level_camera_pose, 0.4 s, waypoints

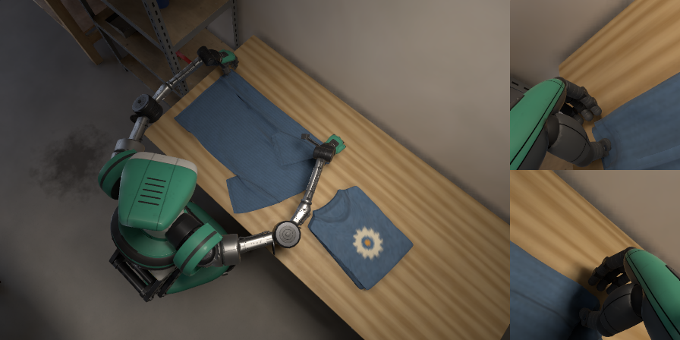R 328 1249 508, 5 100 6, 67 -8 74, 33, tips 15 23 124, 21 71 126, 4 71 125, -13 72 121, -28 74 109. L -117 1247 916, 3 100 3, -67 4 -74, 34, tips 15 -22 124, 21 -71 125, 4 -71 125, -13 -72 122, -28 -74 109. Base. Camera 2077, 0 95 31, 100 0 0
R582812377505600506567492574033t500500500i500500500m500500500r500500500l500500500 L471812479503600503433504426034t500500500i500500500m500500500r500500500l500500500 B500500500

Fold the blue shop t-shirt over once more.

R579798376509599510566487574033 L470798478510599510434514426034
